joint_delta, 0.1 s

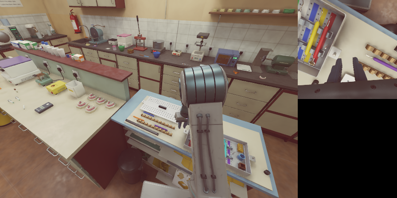R joints -27 30 -27 115 20 39 -28, 508 34 95, 0 -1 -100, -26 97 -1, 23. Torso joints 553. Base. Camera 7 165 725, 75 14 -64, 18 -98 0

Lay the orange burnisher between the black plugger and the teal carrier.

R466521544447478521481500 B500500500
